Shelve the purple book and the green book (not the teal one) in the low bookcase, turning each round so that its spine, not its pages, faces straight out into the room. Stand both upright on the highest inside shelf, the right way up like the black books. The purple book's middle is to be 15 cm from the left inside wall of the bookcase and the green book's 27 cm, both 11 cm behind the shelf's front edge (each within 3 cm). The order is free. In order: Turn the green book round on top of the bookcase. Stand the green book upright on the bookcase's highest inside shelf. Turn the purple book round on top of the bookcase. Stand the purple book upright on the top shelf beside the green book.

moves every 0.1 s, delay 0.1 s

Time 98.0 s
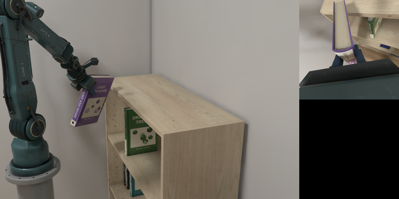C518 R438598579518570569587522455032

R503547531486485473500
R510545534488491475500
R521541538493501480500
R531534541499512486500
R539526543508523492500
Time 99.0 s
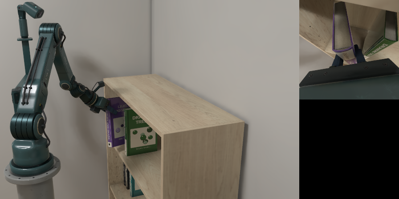C518 R463631615566561543563487423032

R531506521513524500500
R527507516508516499500
R520509508504509499500
R512510504
R505509502502501499500
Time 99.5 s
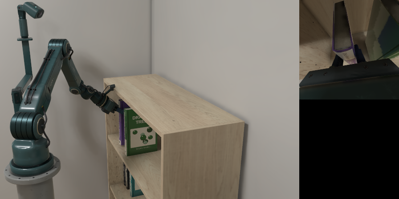C518 R475637624576557530537499407032

R503507500
R500506499
hold
hold
R501508499499500501520
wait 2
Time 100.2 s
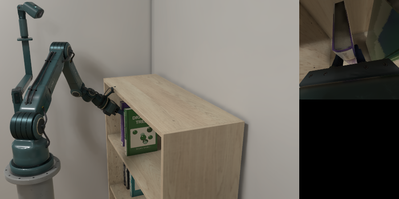C518 R476638625578555530537500407032

hold
hold
R501502499500500501500
R498500498500499501524
R491499496499495501500
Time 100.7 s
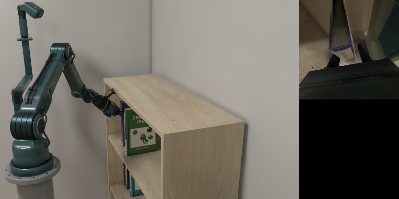C518 R476640624577556530537500407062

R481497493498490502500
R470493487496483503500
R461490484496476504500
R455487486497469504500
R456487492500468503500
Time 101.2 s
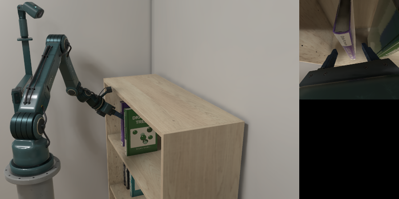C518 R463637619563561547561498421076

R467490497501475502500
R479493500501484501500
R490496501501492500500
hold
hold
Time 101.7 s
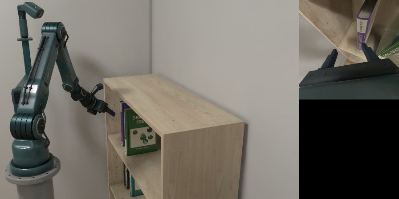C518 R451632618544561566583500444076

hold
hold
hold
hold
hold
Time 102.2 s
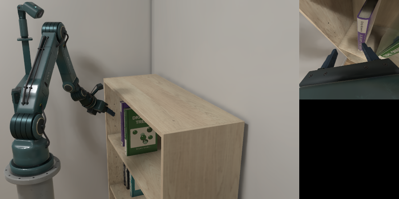C518 R451632618544561566583500444076

hold
hold
hold
hold
hold
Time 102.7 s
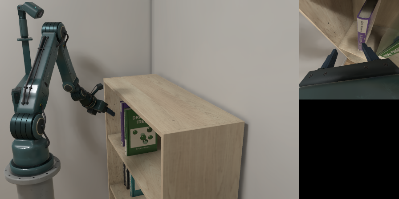C518 R451632618544561566583500444076

done
